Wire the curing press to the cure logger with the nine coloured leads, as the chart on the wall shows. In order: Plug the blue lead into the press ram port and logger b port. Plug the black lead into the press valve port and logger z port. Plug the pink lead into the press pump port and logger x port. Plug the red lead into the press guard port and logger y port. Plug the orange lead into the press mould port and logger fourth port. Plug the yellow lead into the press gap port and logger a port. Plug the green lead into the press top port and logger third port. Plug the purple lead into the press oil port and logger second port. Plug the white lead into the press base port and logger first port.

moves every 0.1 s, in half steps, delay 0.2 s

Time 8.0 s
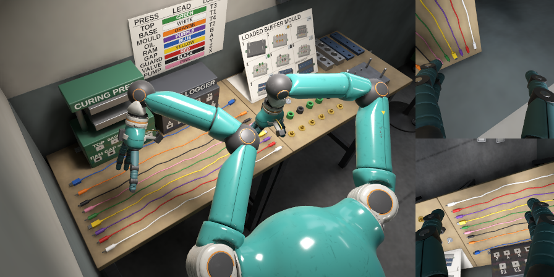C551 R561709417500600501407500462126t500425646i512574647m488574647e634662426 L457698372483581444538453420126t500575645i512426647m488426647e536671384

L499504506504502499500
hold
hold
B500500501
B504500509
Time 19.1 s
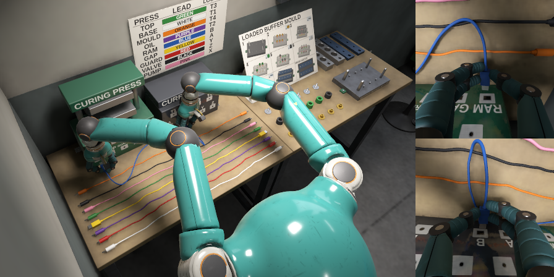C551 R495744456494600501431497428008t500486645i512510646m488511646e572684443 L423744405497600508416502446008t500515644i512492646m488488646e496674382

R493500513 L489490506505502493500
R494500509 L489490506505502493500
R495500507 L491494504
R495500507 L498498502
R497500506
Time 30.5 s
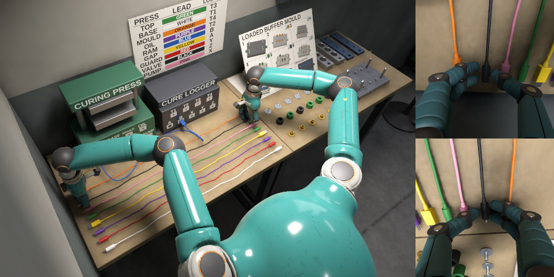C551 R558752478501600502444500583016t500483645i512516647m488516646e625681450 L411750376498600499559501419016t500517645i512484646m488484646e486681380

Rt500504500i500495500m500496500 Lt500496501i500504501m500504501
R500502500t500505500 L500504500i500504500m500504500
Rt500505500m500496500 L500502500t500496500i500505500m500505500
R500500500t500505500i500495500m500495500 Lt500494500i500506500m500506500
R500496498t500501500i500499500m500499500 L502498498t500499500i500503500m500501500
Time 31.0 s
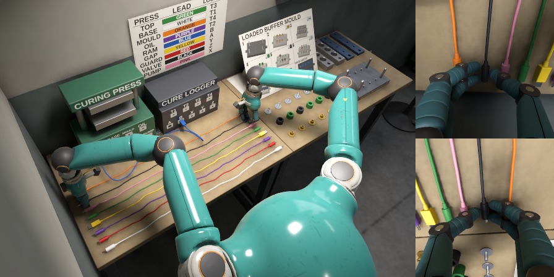C551 R558752478501600502444500583011t500485645i512514647m488514646e625681450 L411750376498600499559501419012t500514646i512485647m488486647e486681380

R496486497t500506497i500496498m500496498 L506486501t500495498i500503499m500503499
R496474491500502500500t500510495i500492496m500493496 L510476502t500491496i500506497m500506497
R502472480500504500500t500512494i500491496m500491496 L520472492500498500500t500487494i500509496m500509496
R514478468500506500500 L531478477i500509496m500509496
R527488456498508500500e535486488 L542488463498496500500t500487495i500510496m500510496
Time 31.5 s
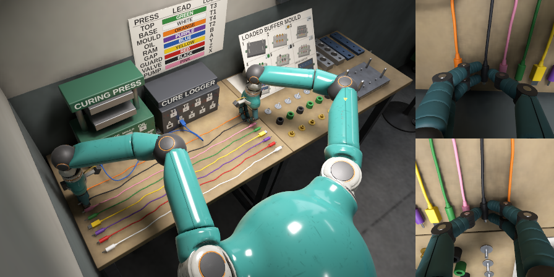C551 R557749477502600501444500583008t500487645i512512647m488512646e625680450 L413747376498600499559500419008t500513646i512488647m488487647e488680380

R534496448498510500500i500491497e541486486 L547496456498494500500t500488495
R537500444500512500500e548488483 L550500453
R536502448500512500500 L545500456500496498500
R533504457498510500500 L536504460498496498500
R528508473498506500500 L522506468
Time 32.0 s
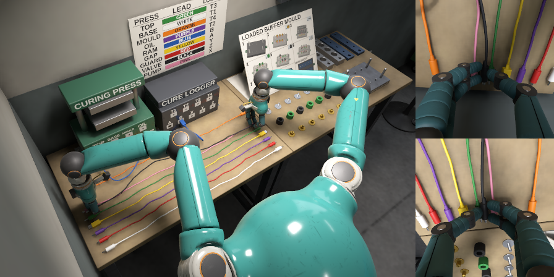C551 R564746465502600501451500587007t500488645i512512647m488512646e634677447 L423744367498600499561500421006t500512646i512488647m488488647e497676382

R520510492 L506510479500498500500
R514512503 L494510487
R507508505 L493508495
hold
L498500500
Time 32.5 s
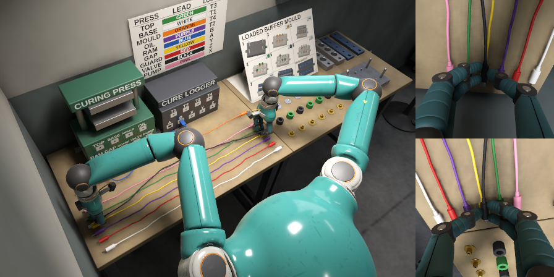C551 R570748459502600500455500589007t500488645i512512647m488512646e641677444 L428746359499600499563500423006t500512646i512488647m488488647e499676383

hold
Rt500507497i500494497m500494498 L500500498t500492497i500507498m500506498
R502500498t500502500i500498500m500499500 L500502498t500498499i500502499m500502499
R501500496t500499500i500501500m500501500 L502502498t500501500i500499500m500499500
R497502495500498500500t500498500i500503500m500502500 L504502501498504500500t500502500i500498500m500498500
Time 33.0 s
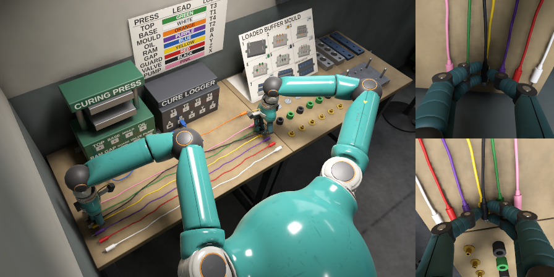C551 R571749460502600500455501589007t500488645i512512647m488512646e641677444 L428747359499600499563500423006t500512646i512488647m488488647e498677383

R493502497502494498500t500498500m500503500 L505502505498508502500t500503500i500496500m500496500
R491504496502486498500i500502500 L506504509497512504500t500503500e520500504
R491504496502484498500t500499500m500501500 L506504509497514506500t500503500e522500504
Ri500502500 Lm500499500e514502503
Rt500499500
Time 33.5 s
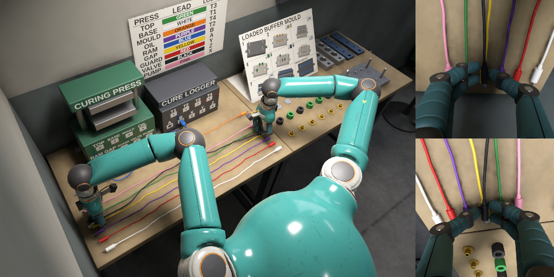C551 R570749459502600501451500587013t500485645i512515647m488515646e640677444 L429747359497600497559499420014t500515646i512484647m488484647e501677383

Rt500498500i500501500m500501500
hold
hold
Rt500502500i500498500m500499500 Lt500497500i500503500m500502500
Rt500505500i500495500m500495500 Lt500494500i500506500m500506500
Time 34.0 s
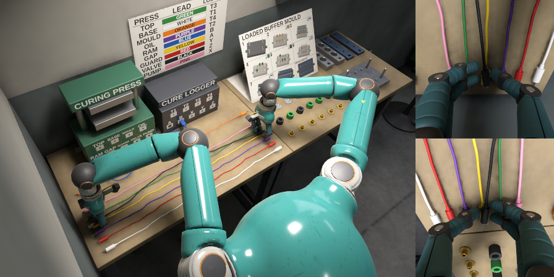C551 R569749459503600502448500585016t500483645i512516647m488516646e640677445 L429747360495600496556500417017t500517646i512483647m488483647e502677383

Ri500495500
Rt500505500i500495500m500495500 Lt500494500i500506500m500506500
Rt500501500i500499500m500499500 Lt500497499i500503499m500502499
Rt500510496i500492497m500493497 Lt500488495i500510496m500510496
Rt500518491i500486494m500487494 Lt500479489i500517492m500517492
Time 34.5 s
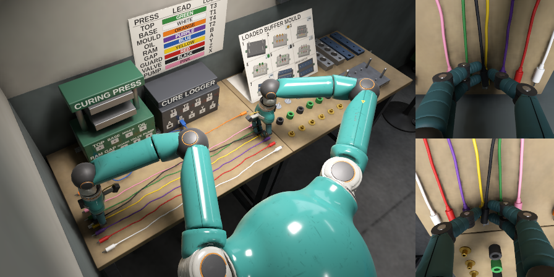C551 R569749459503600502448500585009t500487646i512512647m488513647e640677445 L429747360495600496556500417008t500513647i512488648m488487648e502677383

Rt500524487i500481491m500481491 Lt500474486i500520491m500520491
Rm500482492
R500488500500498500500 L500488500t500476487
R498470500 L500472502500502500500
R491464502500490500500 L504464513500508500500
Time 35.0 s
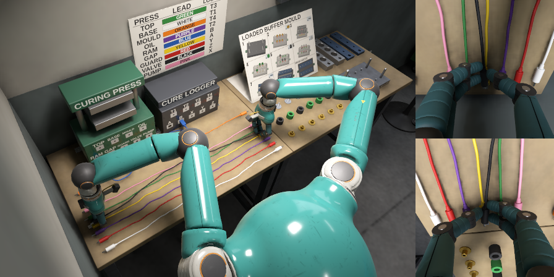C551 R569749459503600502447500585005t500489645i512511646m488512646e640677445 L429747360496600496556499417005t500511645i512489647m488488647e502677383

R482468509500480500500 L510470524500518500500
R475478514500470500500 L513478537500526500500
R471482515500466500500 L515482548500532500500
R468486516500462500500e470494508 L518486552500536500500e529486499
R466488516500462500500e468490508 L518488552502536500500
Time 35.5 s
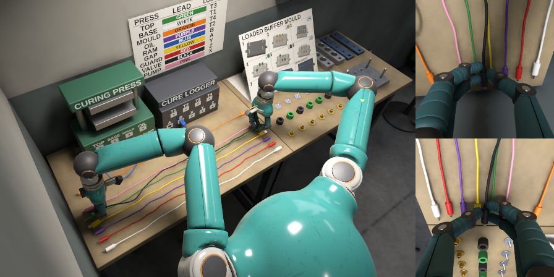C551 R564741461502600503431500573005t500489645i512511646m488512646e636676446 L432739367495600497541500409005t500511645i512489647m488488647e508674383

R467490514500462500500e466498510 L519488550502536500500
R467492514500462500500e470500508 L521492551500536498500
R469494514500462502500e470504508 L520494553500538498500
R467494514502462502500e472502507 L521494551502538500500
R469498512502462500500 L523496549502536500500
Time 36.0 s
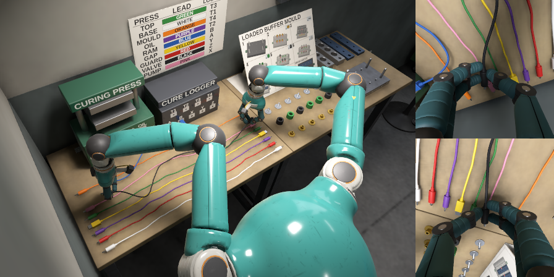C551 R556739465502600503412500547005t500489645i512511646m488512646e629675448 L436737380494600499511500401005t500511645i512489647m488488647e514672383

R469498512500462500500 L523498551500536500500
R469498514500462500500 L521500551500536500500
R469498514500462500500 L521500549502536500500
R469498512502462500500 L524500547502536498500
R469500510502462502500 L523500549500536498500
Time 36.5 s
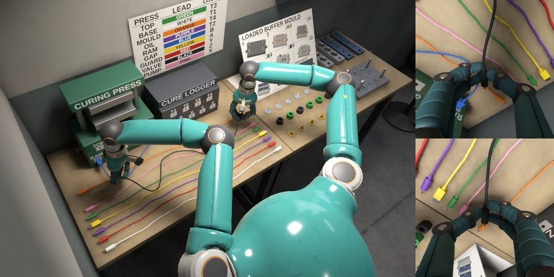C551 R548738469501600503401500514005t500489645i512511646m488512646e621676450 L442736394493600502477500403005t500511645i512489647m488488647e519672383

R471500513500462502500 L521500549500536500500
R471500513500462500500 L521500549502538500500
R469500512500462500500 L522498547502536500500
R469500510500462500500e469498500 L521498549500536500500
R469500510500462500500 L521500549500536500500
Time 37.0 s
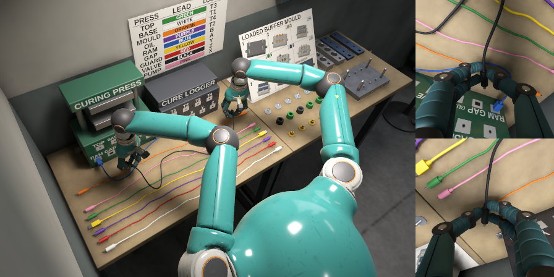C551 R540738472499600504402500478005t500489645i512511646m488512646e613678451 L448736407494600504445501416005t500511645i512489647m488488647e523673383

R469498512502462500500 L523500549502536498500
R471502515502462500500 L523502549502536498500e498498500
R471504515500466502500 L519504548502536500500e494498501
R472512517500470502500 L509512547502530500500
R474520519500474500500 L500522543500526500500
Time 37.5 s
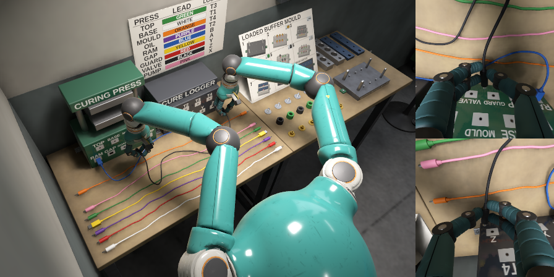C551 R532738476498600503416500446005t500489645i512511646m488512646e605679451 L454736420496600506421501439005t500511645i512489647m488488647e523673383

R477528522500480500500 L492530533500518500500
R482528521502488500500 L489530524502512500500
R489520514502494500500 L491520513
L497506504500502500500
L498500500
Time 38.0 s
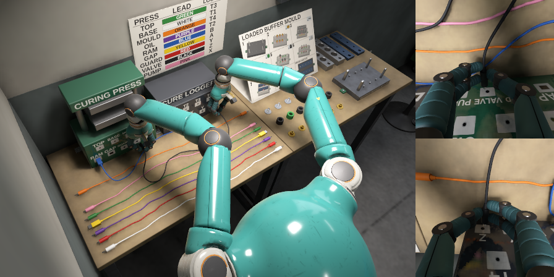C551 R526744481497600503427500431005t500489645i512511646m488512646e597683451 L454742429496600507411500455005t500511645i512489647m488488647e518677384

L500500500
R500500500
R500500502500502500500 L498500502500494500500
R501502504500506502500 L494500501500488500500
R499502506500508502500 L493500503500490500500
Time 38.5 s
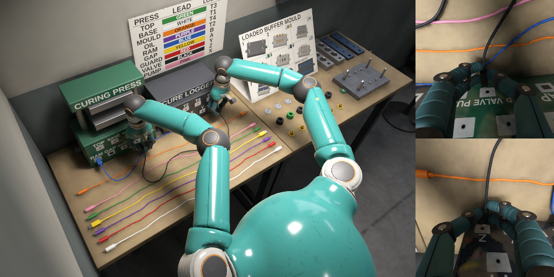C551 R525744481497600503428500431005t500489645i512511646m488512646e596684451 L453742429496600507411500455005t500511645i512489647m488488647e517678384

R497500506500504500500 L495500507
R495500505 L495500507
R495500505 L495500507
R497500506 L495500507
R497500507 L495500507
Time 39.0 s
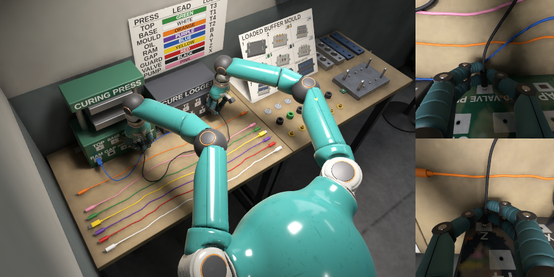C551 R525744483497600503425500434005t500489645i512511646m488511646e595684451 L452742431496600507414500450005t500511645i512489647m488488647e515678384

L495502507
R497502504
R497502504
hold
hold
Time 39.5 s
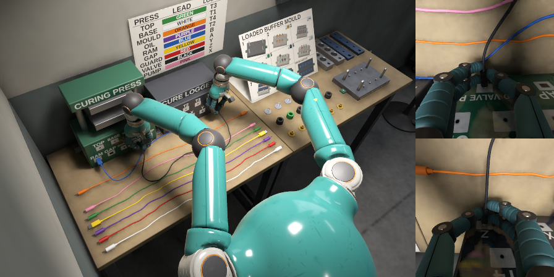C551 R524744483497600503425500433005t500489645i512511646m488511646e594684451 L451742431496600507414500450005t500511645i512489647m488488647e514679384

R495500505 L495500507
R494502509 L492498511
R491502513 L490498512
R490502512 L489498516
R489502514 L488500518
R489502516 L488500518
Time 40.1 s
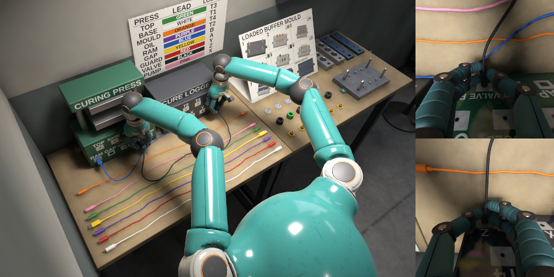C551 R524744484497600503425500433005t500489645i512511646m488511646e592685451 L451742432497600506414500450005t500511645i512489647m488488647e513679384

R489502514 L489500514
hold
hold
hold
hold
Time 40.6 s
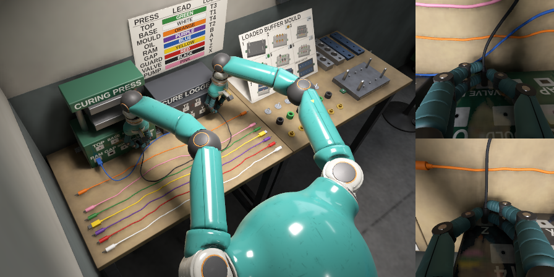C551 R523744485498600502425500433005t500489645i512511646m488511646e590685450 L450742433497600506414500450005t500511645i512489647m488488647e510679384

hold
R494502509 L492502511
R497502506 L495502507
R498502502 L497502504
R500502498 L500502500
R500502498 L500502498
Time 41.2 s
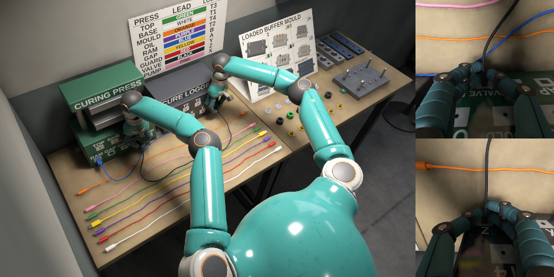C551 R523744485497600503425500433005t500489645i512511646m488511646e591685450 L450742433497600506414500450005t500510645i512489647m488488647e511679384

R500502498
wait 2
Rt500520490i500484493m500484493 Lt500479489i500517492m500518492
Rt500510495i500492496m500492496 Lt500490495i500508496m500509496
Rt500498499i500502499m500501499 Lt500502499i500498499m500499499
Rt500494500i500505500m500505500 Lt500507500i500495500m500496500
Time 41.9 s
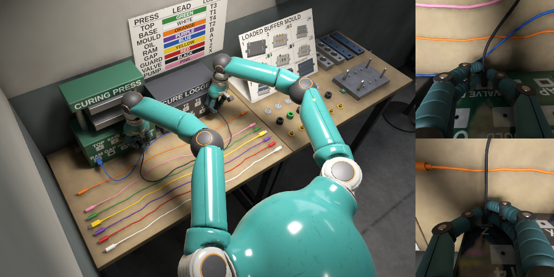C551 R524744485497600503425500434005t500489645i512511646m488511646e593685451 L450742432496600507414500450005t500511645i512489647m488488647e513679384

Rt500494501i500506501m500505501 Lt500507500i500494500m500496500
R502500498t500495501i500505501m500505501 Lt500506500m500496500
Rt500498501i500502501m500502501 Lt500502500i500498500m500498500
Lm500500499
R500490498t500501500m500499500 L502490498500498500500t500499500m500501500
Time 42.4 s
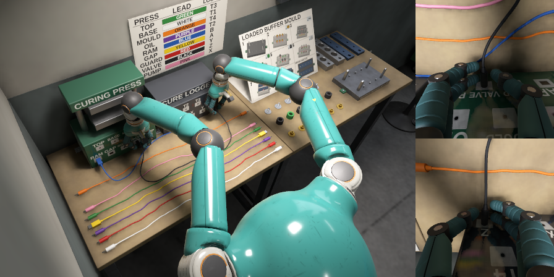C551 R524744484497600503425500434018t500482645i512517647m488517647e593685451 L450742432496600507414500450018t500518645i512483647m488483647e513679384

R503472494 L503472494
R512462488500508500500e516474501 L503462482500494500500
R524466480500518500500e533474500 L501468465500484500500
R533478478500528500500e540478502 L497476453498474500500e522476494
R537488479498534500500 L492486444498466500500
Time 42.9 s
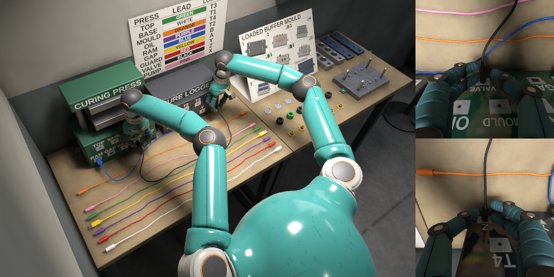C551 R526739482497600503423500437017t500483646i512517647m488516647e595682451 L451736429496600507415500447017t500518645i512483647m488484647e515676384

R534490484498538500500 L484488444500464500500
R531496488498538498500 L480496447498464498500
R526496491498538498500 L473498450498462498500
R524498492500538500500 L470500454498462500500
R525500497500538500500 L468500455498464500500
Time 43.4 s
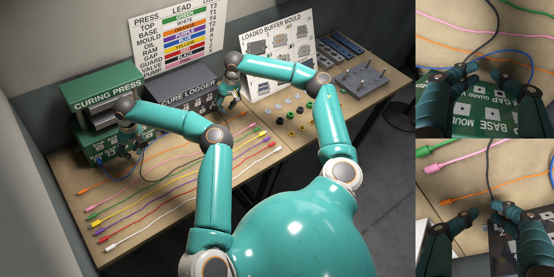C551 R534736477498600503406500465017t500483646i512517647m488516647e605678451 L447733415496600505436501423017t500518645i512483647m488484647e519672383

R525500497498536500500 L469500457498464500500
R523502496498536500500 L469502457500462500500
R521502498500538500500 L469500457500462500500
R523502498500538500500e517488497 L469500457500464500500
R523500498498538500500e517490497 L469500457498464500500e476494497
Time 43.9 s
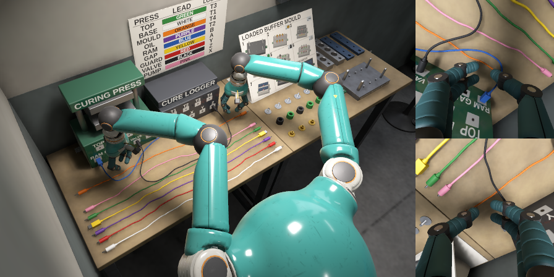C551 R541736476499600503400499499017t500483646i512517647m488516647e611677451 L439733403495600503466501406017t500518645i512483647m488484647e515672383

R523500498498536500500 L469502457498464498500
R521502496498536500500 L469500459500462498500
R521504496500534500500 L469502457500462500500
R523504496500534498500 L469500457498464500500
R523504498498532498500 L469500457498466500500
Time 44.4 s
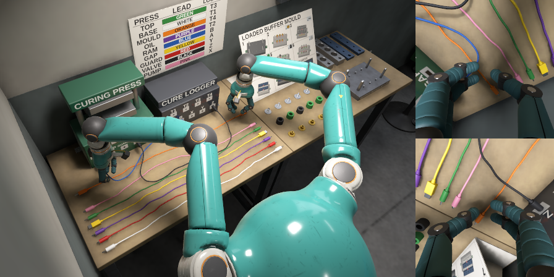C551 R547736475500600503405499533017t500483646i512517647m488516647e617676450 L431734392496600502501502400017t500518645i512483647m488484647e508671382

R523504498498532500500 L469504459500466500500
R523506496500530500500 L471508460500466500500
R523508494500530500500 L475510463498468500500
R523512494500528500500 L476514465498470500500e471500494
R523514494498526500500 L480518468500474500500e474502495
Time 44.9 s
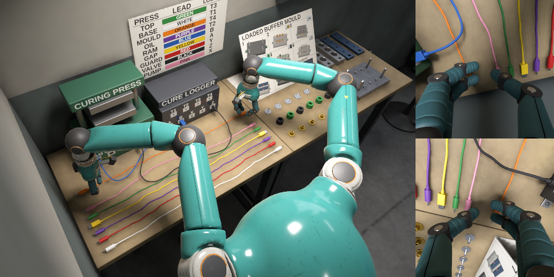C551 R553738474501600502419500559017t500483646i512517647m488516647e622676450 L423735381497600500532501405017t500518645i512483647m488484647e500673382

R525518495498524500500 L483522470500476500500
R528522491500524500500 L485526471500478500500
R528522493500520500500 L486522475500480500500
R522518494500516500500 L490518480500484500500
R515512495500510500500 L492512488500490500500
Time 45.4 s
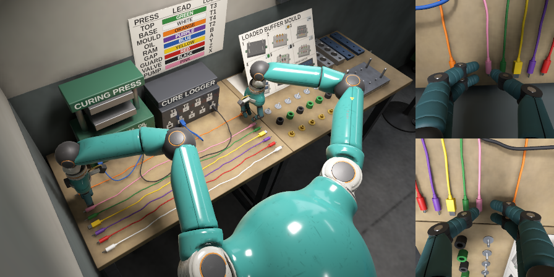C551 R560742472501600502435500576017t500483646i512517647m488516647e629677448 L418740372498600499553500415017t500518645i512483647m488484647e494675381

L497506495500496500500
hold
hold
R500514500500502500500e496500501 L502514500500498500500
R500528500e496500501 L506528503500496500500
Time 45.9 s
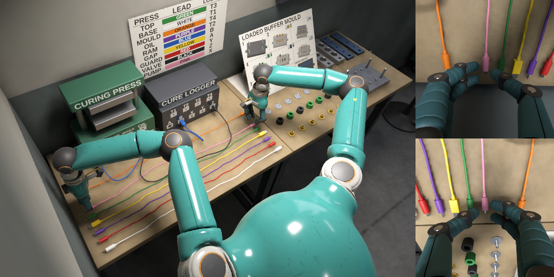C551 R562744472501600501440500580017t500483646i512517647m488516647e632678448 L417743370498600499559500419017t500518645i512483647m488484647e491676381

R502532500 L506532503
R502528500 L502526500498498500500
R500524500 L500522498
R498518500 L500518500
R500510500 L500512500
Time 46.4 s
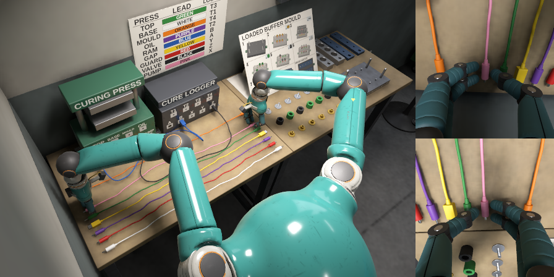C551 R563751472501600501441500581017t500483646i512517647m488516647e631678448 L417749371498600498561500420017t500518645i512483647m488484647e492680382

hold
R502506500498500498500
hold
L502506498m500499500
hold
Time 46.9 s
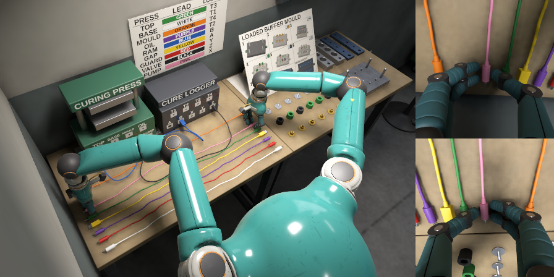C551 R562752472501600501441500581016t500483645i512516647m488516647e631679448 L417750371498600499561500420016t500518645i512484646m488484646e491681382

hold
Li500500501
Rt500499500
Rt500505500i500495500m500495500 Lt500496500i500504501m500504500
R502504498 L502504500
R502502498m500495500 L502502500t500496500m500505500
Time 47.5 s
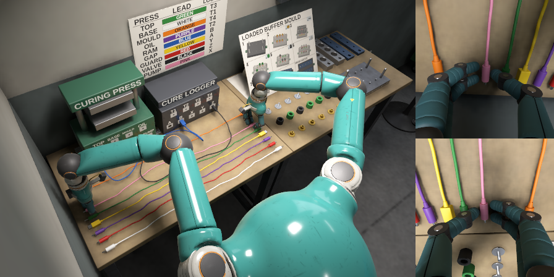C551 R562752472501600501441500581016t500483645i512516647m488516647e631679448 L417750371498600499561500421016t500517645i512484646m488484646e491681382

Ri500495500m500494500 Lt500496500i500505500m500505500
R500498500t500503499i500498499m500497499 L500500498t500501500i500505500m500505500
R498482498t500508496i500495497m500494497 L502488498t500501500i500503500m500499500
R500470490500504500500t500513494i500492496m500492496 L505476497t500495498i500503498m500503498
R512472468500512500500 L512472490500502500500t500489496i500504498m500505498
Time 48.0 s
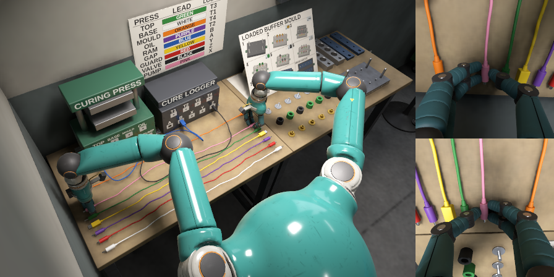C551 R563752472502600501441501581009t500486646i512512647m488512647e631679448 L417750371498600498561500420009t500515646i512488647m488489647e492681382

R526482450500520498500i500491497m500491496 L518476481t500486494i500507496m500509496
R533492443500522498500 L523486474500504500500t500488495
R532502449500520500500 L522500472500504498500i500509496m500510496
R528512471500514500500 L510510478
R520514492498508500500 L500514488i500508497e498500500
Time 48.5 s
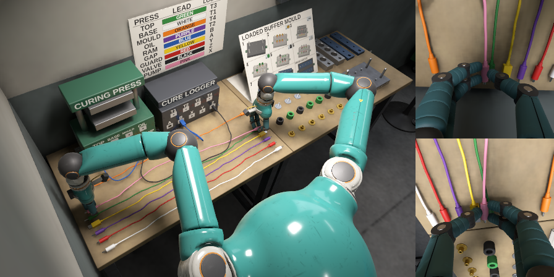C551 R568747460502600501454500589007t500488645i512512646m488511646e639676445 L422745366499600499559500419006t500512645i512488646m488489646e495677382

R508510500 Le498500500
L500504500
hold
L500500500500502500500
hold
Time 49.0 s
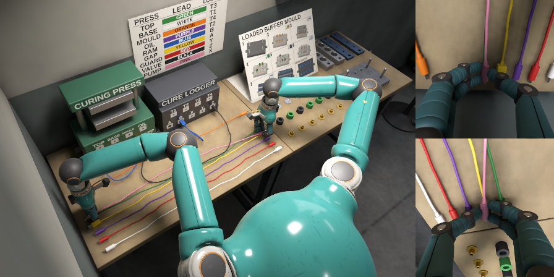C551 R571749458502600500457501590007t500488645i512512646m488511646e641677444 L422747364499600499559500419006t500512645i512488646m488489646e495677382

hold
hold
R500500502t500507497i500494498m500494498 L500502500t500493497i500505498m500506498
R497502504t500502500i500499500m500499500 Lt500498500i500501500m500501500
R496502501502500500500t500499500i500501500m500501500 L500506500t500501500i500499500m500499500
R494502497t500498500i500502500m500502500 L500506500t500502500i500498500m500498500
